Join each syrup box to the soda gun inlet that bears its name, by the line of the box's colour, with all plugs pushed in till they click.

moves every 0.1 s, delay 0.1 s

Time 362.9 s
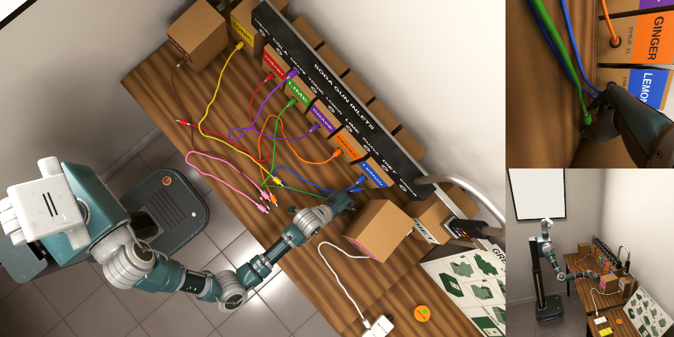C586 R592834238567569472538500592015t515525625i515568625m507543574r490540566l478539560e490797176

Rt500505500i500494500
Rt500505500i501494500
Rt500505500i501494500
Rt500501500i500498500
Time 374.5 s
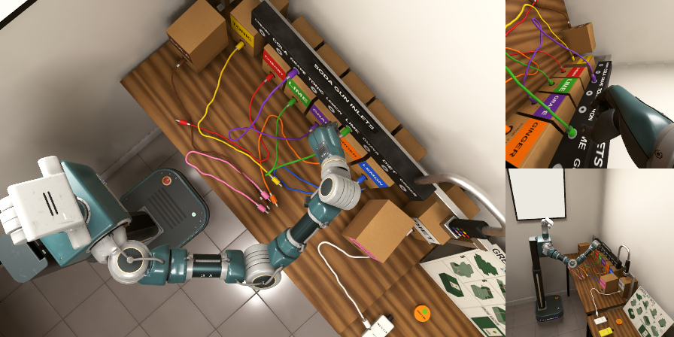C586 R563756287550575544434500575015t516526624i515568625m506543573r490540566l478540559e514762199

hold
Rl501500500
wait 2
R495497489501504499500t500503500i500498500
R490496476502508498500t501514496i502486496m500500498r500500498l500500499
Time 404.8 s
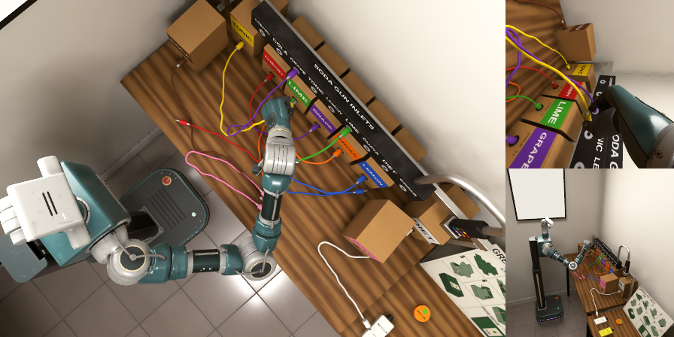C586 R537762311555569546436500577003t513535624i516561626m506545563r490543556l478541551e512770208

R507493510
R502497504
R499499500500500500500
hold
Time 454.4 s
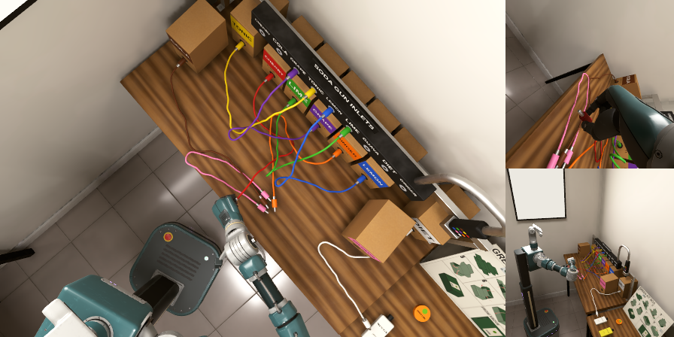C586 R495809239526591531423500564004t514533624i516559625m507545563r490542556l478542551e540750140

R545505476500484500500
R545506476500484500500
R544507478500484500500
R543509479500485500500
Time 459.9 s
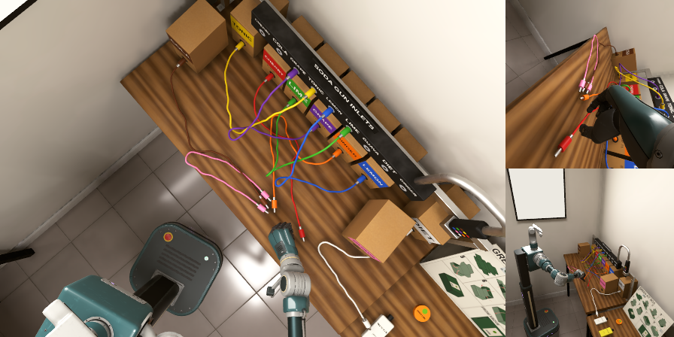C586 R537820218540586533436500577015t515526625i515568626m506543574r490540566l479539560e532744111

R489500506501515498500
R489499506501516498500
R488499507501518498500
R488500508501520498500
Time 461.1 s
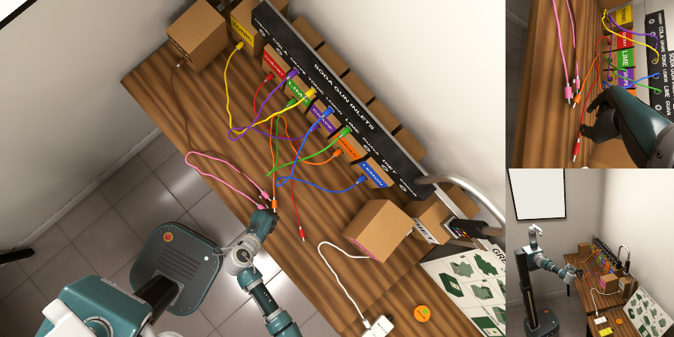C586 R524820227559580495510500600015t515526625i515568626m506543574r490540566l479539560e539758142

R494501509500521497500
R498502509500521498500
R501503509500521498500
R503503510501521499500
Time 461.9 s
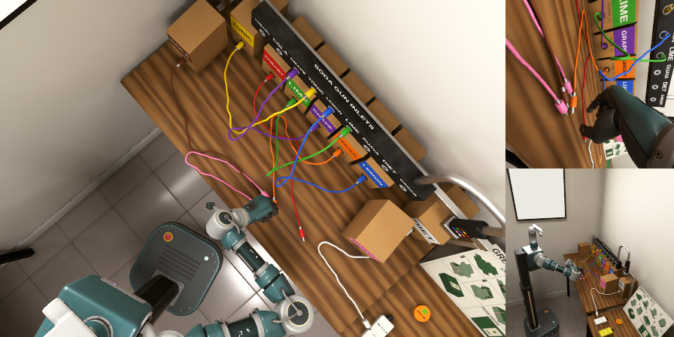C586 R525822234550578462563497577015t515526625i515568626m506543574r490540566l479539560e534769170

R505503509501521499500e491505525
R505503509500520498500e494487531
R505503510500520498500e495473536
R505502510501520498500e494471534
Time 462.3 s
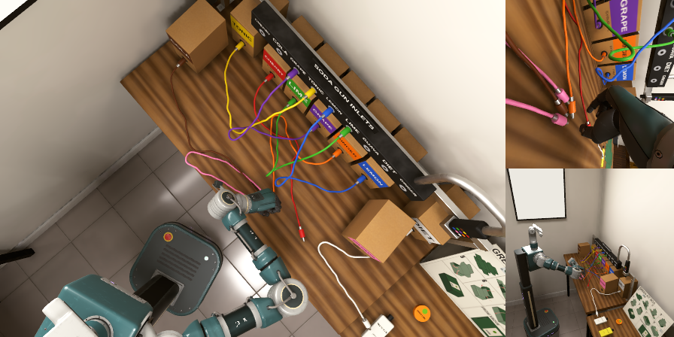C586 R526824236539578451581496559015t515526625i515568626m506543574r490540566l479539560e532769178

R504502508501518498500e493479527
R503501505500513499500e494487519
R501500503500508499500e496493511
R500499501500504500500e498494506
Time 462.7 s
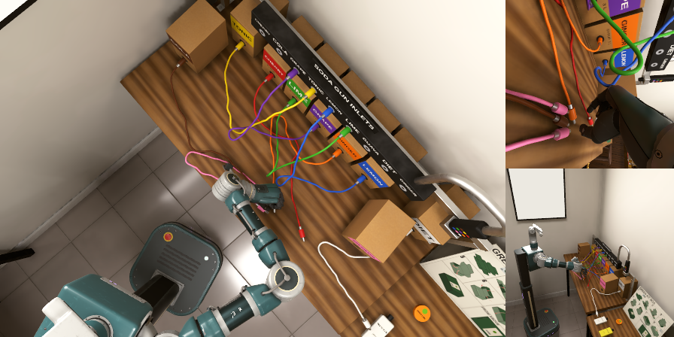C586 R528825240528577443593493537015t515526625i515568626m506543574r490540566l479539560e529760190

R499499500e499493504
Re500492503
hold
Re500492503
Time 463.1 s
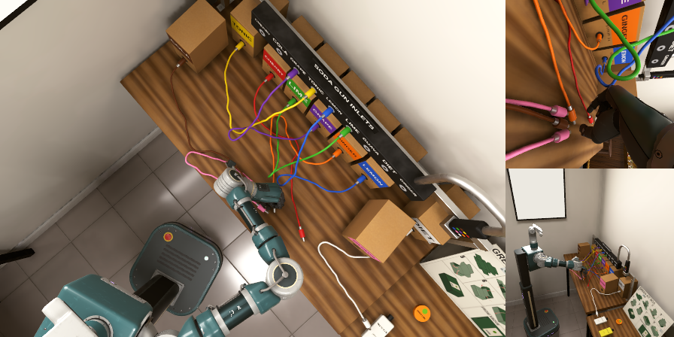C586 R528825240526577442594493534015t515526625i515568626m506543574r490540566l479539560e529757192

hold
hold
hold
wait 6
R501509504e496499507
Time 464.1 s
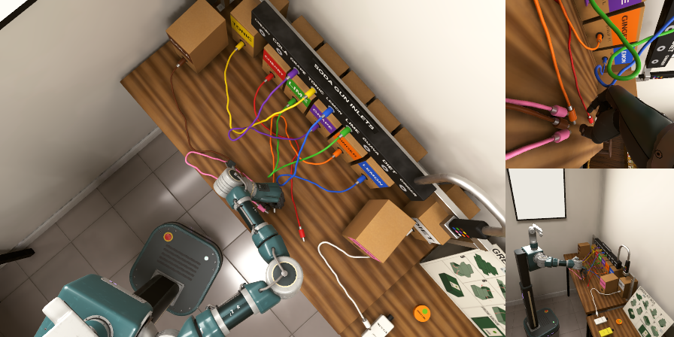C586 R528825240526577442594494534015t515526625i515568626m506543574r490540566l479539560e529755193

R502519508e492500513
R502522508e492505511
R500519504e494507507
R500512501
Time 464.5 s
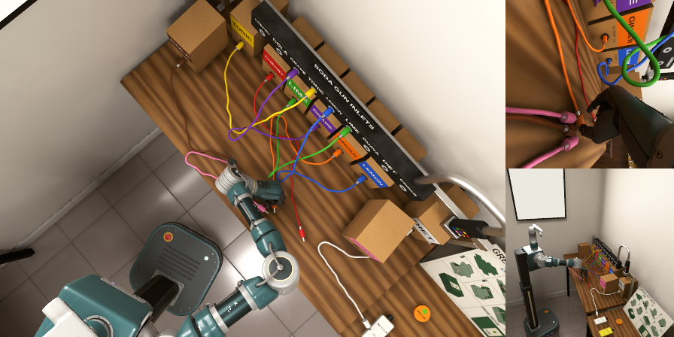C586 R529832243526577442594494534015t515526625i515568626m506543574r490540566l479539560e526757196

R499505500501499500500t500501500
hold
hold
hold
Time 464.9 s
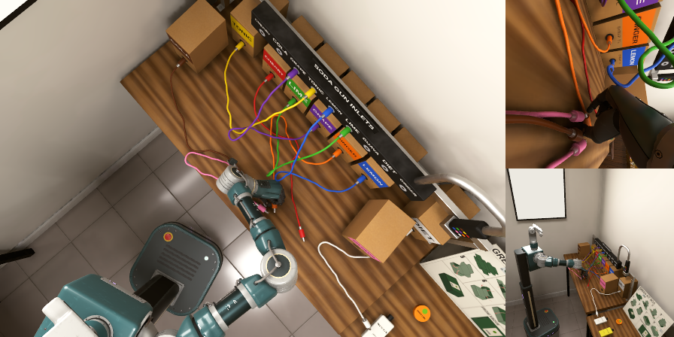C586 R529834243527578443594494535014t515527624i515568626m506543574r490540566l479539560e526757197

hold
Rt501499500
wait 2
R498500497
R498500495
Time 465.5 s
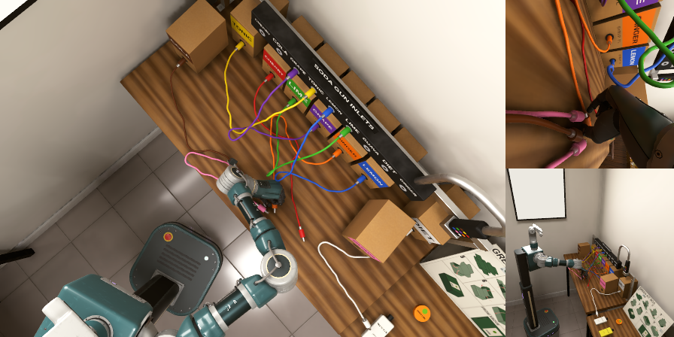C586 R529834243526578443594494535014t515527624i515568626m506543574r490540566l479539560e526757197

hold
hold
hold
hold
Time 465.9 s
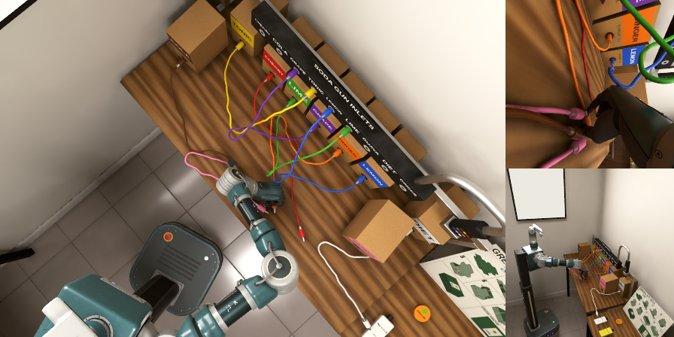C586 R529834242526578443594494535014t515527624i515568626m506543574r490540566l479539560e526757196

Rt501502500i500495500
Rt500504500i500493500
Rt500505500i500493500
Ri501493500
Rt501500500i501497499
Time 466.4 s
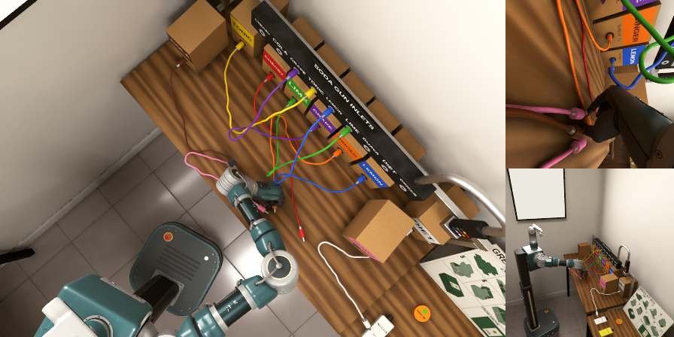C586 R529834242526578443594494535008t514529624i515562626m506543574r490540566l479539560e526757196

Rt502514496i503484494m500500498r500500498l500500499
Rt504527489i505473487m500500497r500500497l500500497
Rt504528489m500500497
Rt503519494i502484494m500500497r500500497l501500497
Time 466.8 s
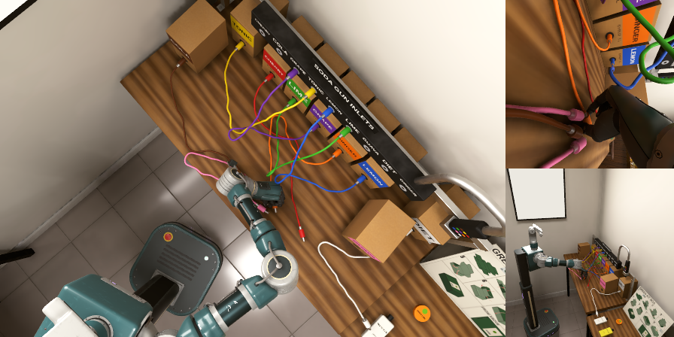C586 R529834242527578443594494535005t514531624i516558625m506543572r490540564l479539558e526757196

Rt503516495i502486495m500500497r500500497
Rm500500497l501501498
Rm500500497r500500497l500500498
R499496498
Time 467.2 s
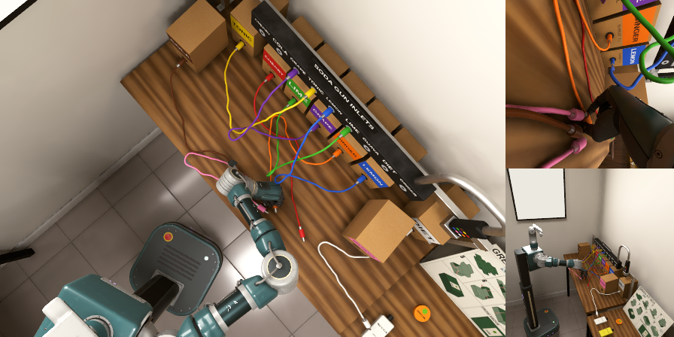C586 R529834242527578443594494535005t514531624i516559625m506544569r490540561l479540555e526757196

R500486494499499500500t503516495m500500497r500501497l500500498
R502474488499497500500
R506465475497492501500m500500497l500501498
R509462464495487502500m500500497r499501498
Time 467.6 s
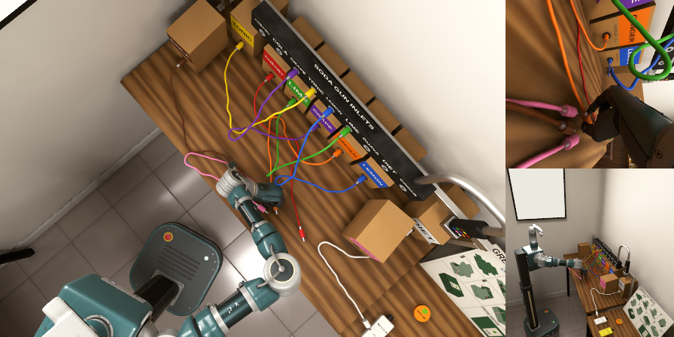C586 R530829240528577443593494537005t514531624i516559625m506544566r491541558l479540553e529754193

R513461461494483502500e523470453
R515463465495481501500t503519493i503482493m500501498r499501499l500501499e520470450
R517464472496480500500t504523492i504478491r500502499e515473448
R519465478497479499500t504526490i505475489e511478446
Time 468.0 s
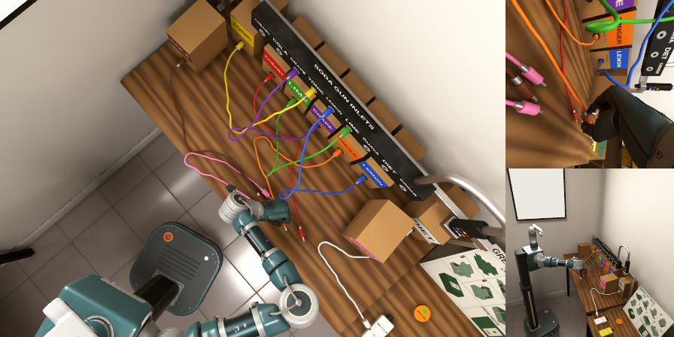C586 R535814226538574445583499556005t514531624i516559625m506544563r490541556l478541551e537743175

R520466482498479499500t504530487i506470485e508484441
R521466483498480499500t504528489i505473487e504488439
R520467482498480498500t503520493i504480492r500501499l500501499e500494435
R520467483499479498500e494500433
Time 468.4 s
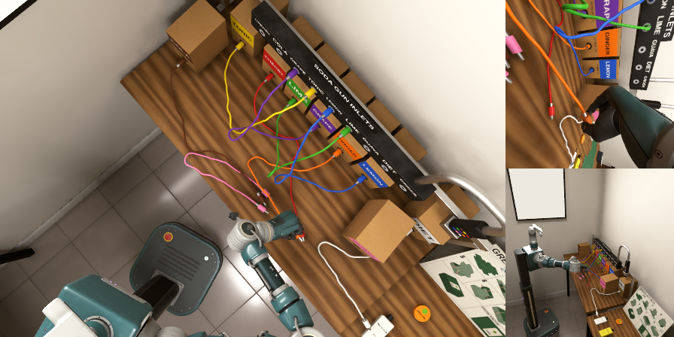C586 R545799217555572458561501580005t514531624i516558625m506545562r490543556l478542551e541735146

R521467486499479498500t503518494i501482493
R522468489500479498500t506521493i498479491
R524469495500479499500t508525491i499476488r500500501l500499501
R524471500500479499500t508529488i506472486
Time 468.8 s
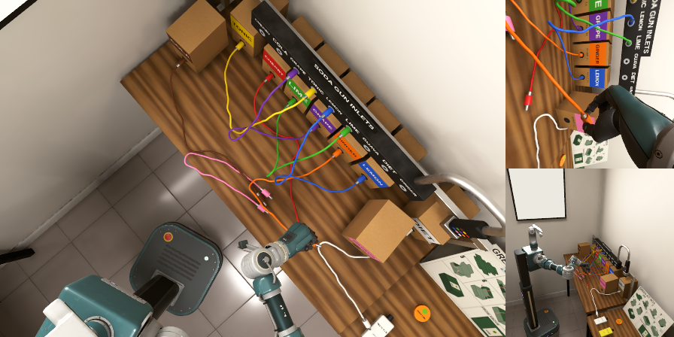C586 R554787213566570473538500592005t512531624i516558625m506545562r490544555l478542550e537737126

R526472506499479500500t507532486i507470484
R526473509500479500500t507535484i507467482l501500500
R527472512500479500500
R527473512500479499500
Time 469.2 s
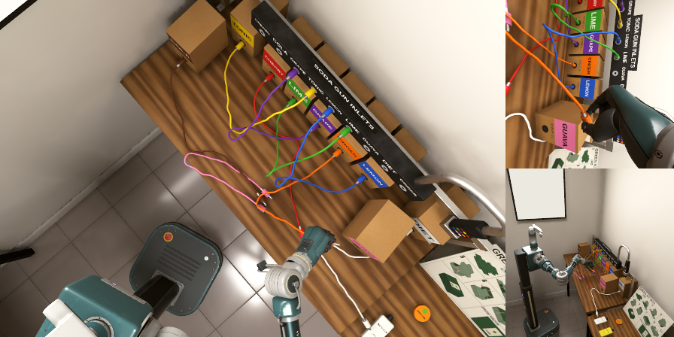C586 R566775216571570495507500600005t514531624i516557625m506545562r490544556l478542551e532743112

R527473512500479499500
R527475512501479500500
R528477516501479500500
R529480520501479500500
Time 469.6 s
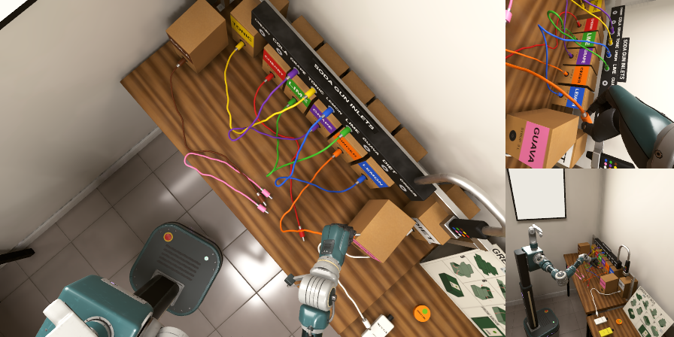C586 R576766221570570513482501598005t514531624i516557625m506545562r490544556l478542551e532742113

R530486526500479499500
R532490531500479499500e511478535
R532494534500479499500
R531495534501481499500
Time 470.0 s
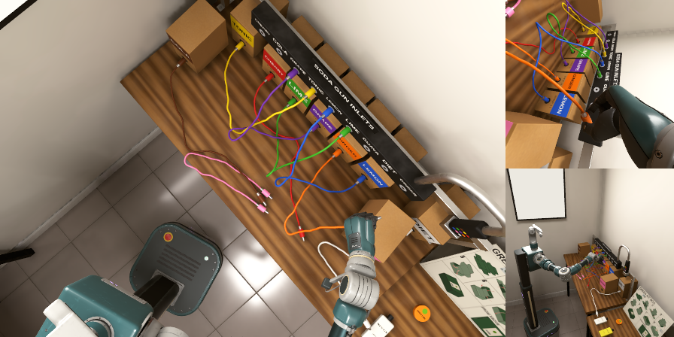C586 R590760231564570532455500589005t514531624i516557625m506545562r490544556l478542551e536736123

R523498528501485500500
R515498519501490500500
R506498508501495499500t506531487i506470485
R500498501500498499500t504524491i504478490r499500499
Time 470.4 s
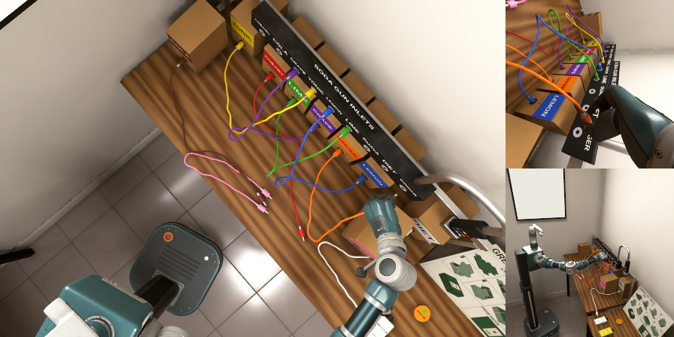C586 R601759244555570546436500577005t514531624i516557625m506545562r490544556l478542551e540731142

R498498499t504516495i503485494m500501499
Ri502484494
Rm500500501
hold
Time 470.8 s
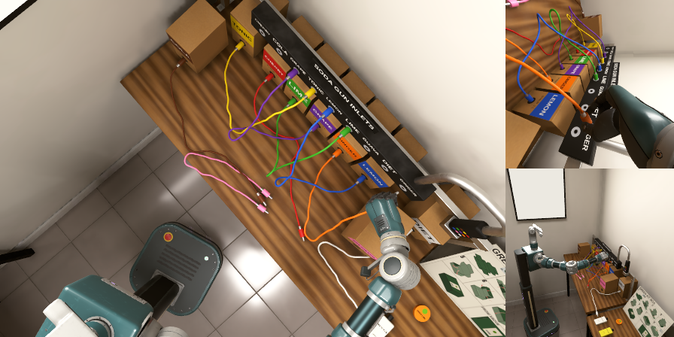C586 R601759244555569546435500576006t515531624i517558626m506546562r489544555l478542551e540731143

hold
hold
hold
hold
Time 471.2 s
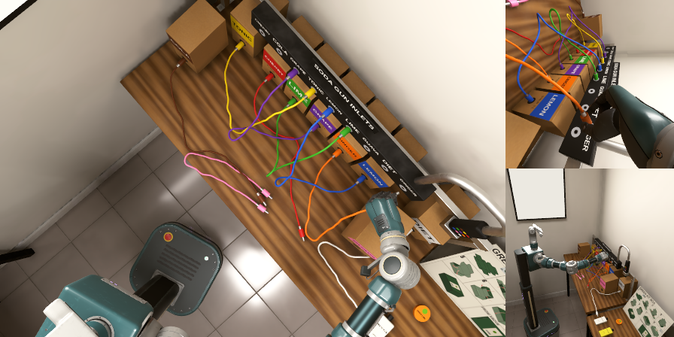C586 R601759244555569546435500576006t515531624i516558625m507545563r489544555l478542551e540731143

hold
hold
R496499500
R495499500 B501497500
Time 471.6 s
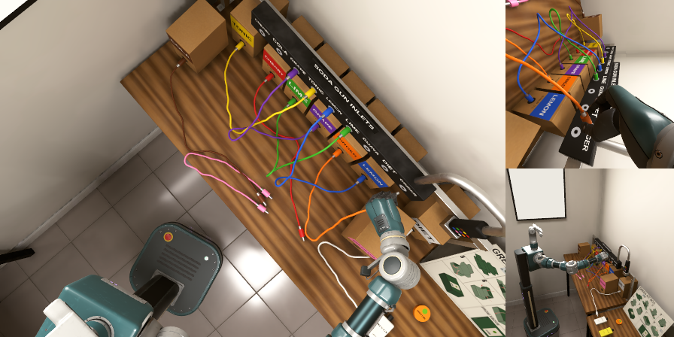C586 R601759244555569546435500576006t515531624i516558625m507545563r489544555l478542551e540731143

R493499501 B501495500
R492499501t502517495 B502493500
R491499502 B502491500
R487498502 B502489500
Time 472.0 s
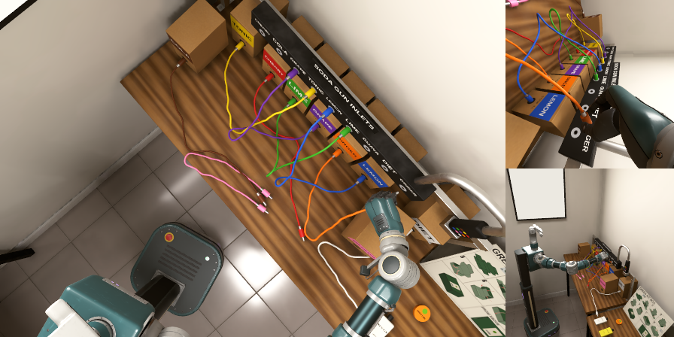C586 R601760244555569546436500576006t515530624i516558625m507545563r489544555l478542551e542731141

R486499503 B502488500
R486499502 B502487500
R484498504 B503486500
R483499505e499497497 B503485500
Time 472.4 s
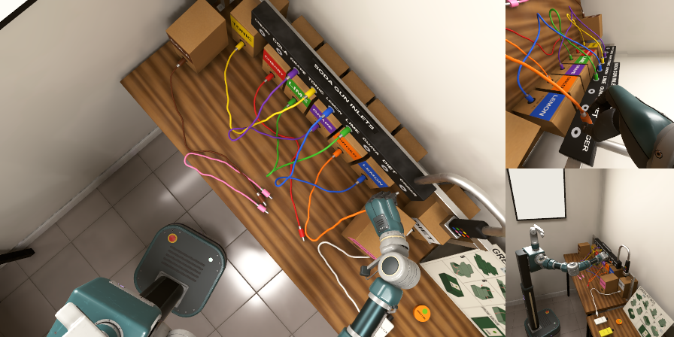C586 R601759244555569546436500577006t515530624i516558625m507545563r489544555l478542551e546731138

R482500504 B504484500
R482499504 B503483500
R482499504 B503483500
R482499504 B503483500
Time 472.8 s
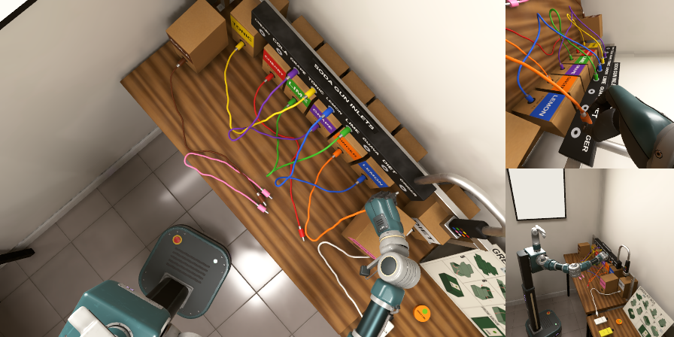C586 R601759245555569546435500576006t515530624i516558625m507545563r489544555l478542551e553730134

R481499504 B504483500
R481499505 B504483500
R482499505 B503484500
R483499504t501517495 B503484500
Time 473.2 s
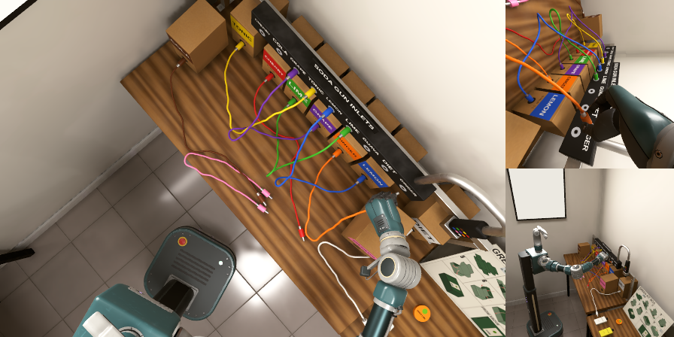C586 R601759245555569546435500576006t515530624i516558625m507545563r489544555l478542551e560730130

R484499503 B503485500
R485499503 B503486500
R486500504 B502488500
R487499503e500496502 B502489500
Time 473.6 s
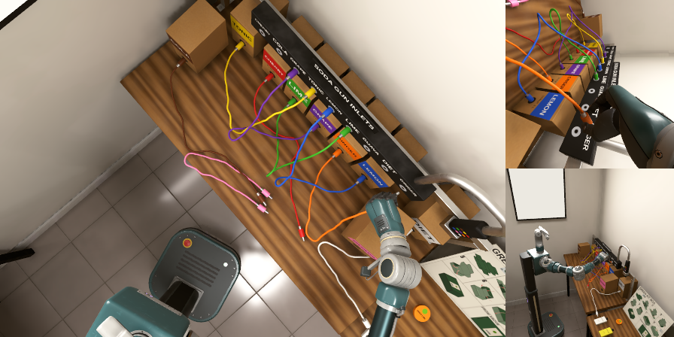C586 R601759244555569547435500576006t514531624i516558625m507545563r489544555l478542551e565730128

R488499502 B502491500
R491498501 B502493499
R493500501 B501495500
R494499501 B501496500
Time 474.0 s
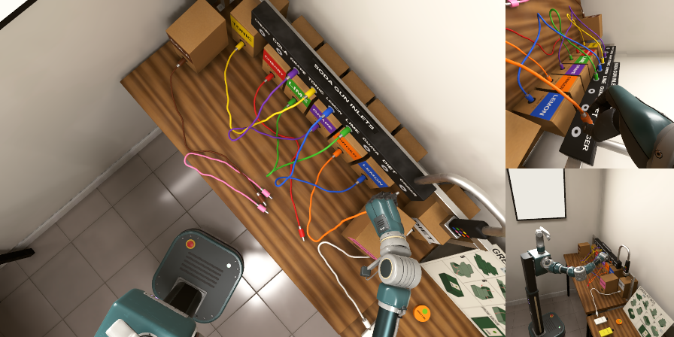C586 R601759244555569547435500576006t513531624i516558625m507545563r489544555l478542551e567729127

hold
hold
hold
hold
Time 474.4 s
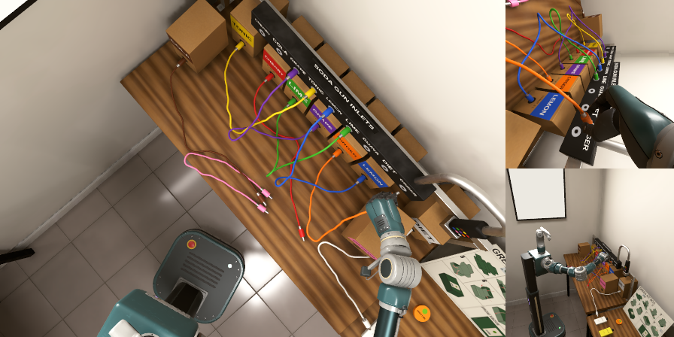C586 R601759244555569547435500576006t513531624i516558625m507545563r489544555l478542551e569729127

hold
R502503500498499502500
R505506501496498505500
R508509502494497507500
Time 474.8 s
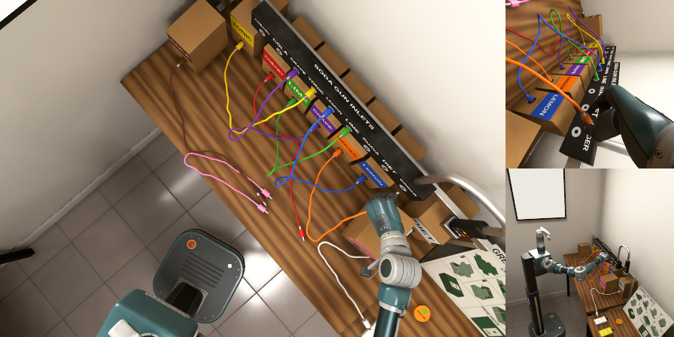C586 R601760244554570546435500576006t513531624i516558625m507545563r489544555l478542551e569729128

R508509502494497507500
R508510501493497507500
R508509502494497507500
R509508503494498506500t504517495
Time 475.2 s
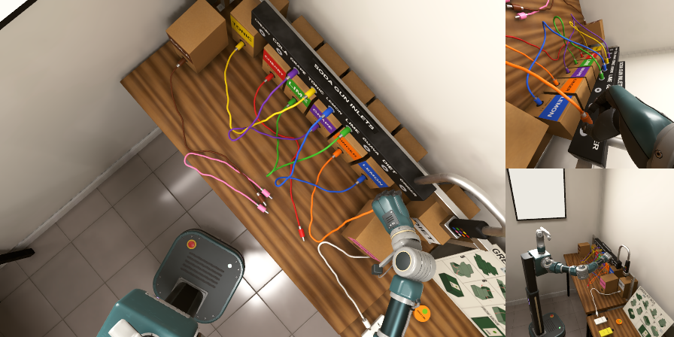C586 R605764245545579542432500573006t513531624i516558625m507545563r489544555l478542551e569728134

R508508505495498505500
R506504507
R505502507
R504498504
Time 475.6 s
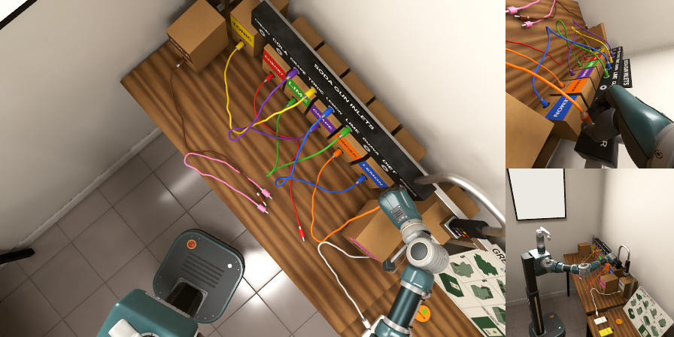C586 R609768247538585538430499571006t514530624i516558625m507545563r489544555l478542551e570729144

R504496502
R503496502t500519494i503482493
R503499503t501522492i504478491
R503501504t501526490i505475488
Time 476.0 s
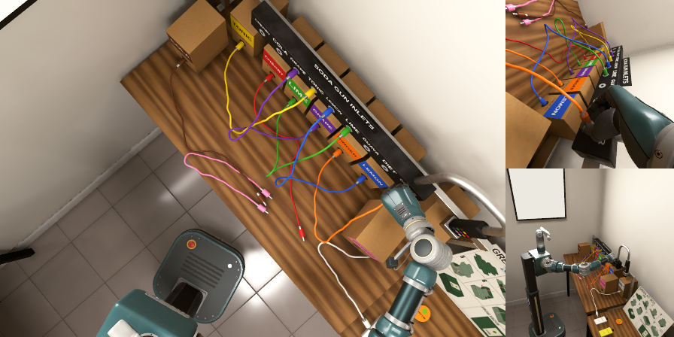C586 R610768248538585538430500571006t516531624i516558625m507545563r489544555l478542551e569728146

R503501504t502529488i506472486
Rt502532486i506469483
R502499502t502535484i507467481
hold
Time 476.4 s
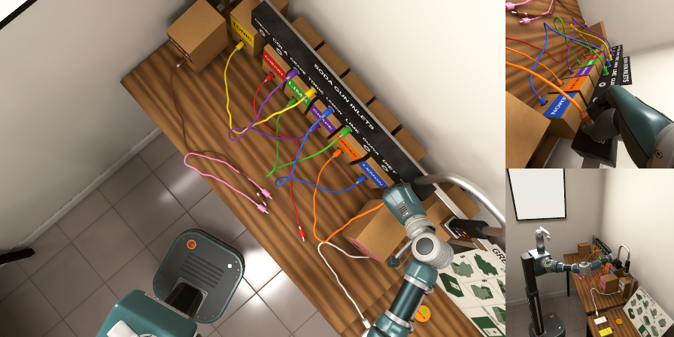C586 R611768249538585538430500571005t517531624i516557625m507545563r489544555l478542551e569729147

R502499501
hold
hold
hold
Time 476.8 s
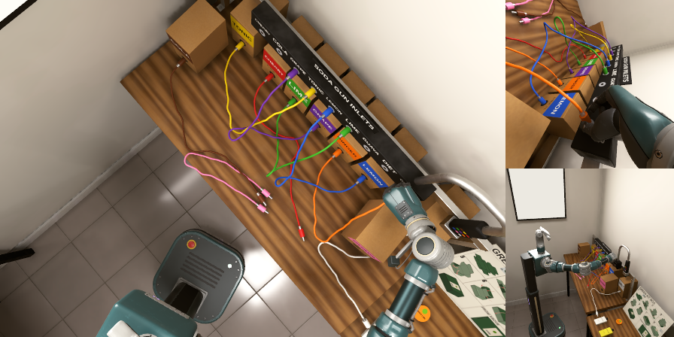C586 R611768249538585537430500571005t517531624i516557625m507545563r489544555l478542551e569729147

R499499500t501532486i506470484
R497499499t500515495i503485494
R497499498t501500500i500501500
R495499497t500499500
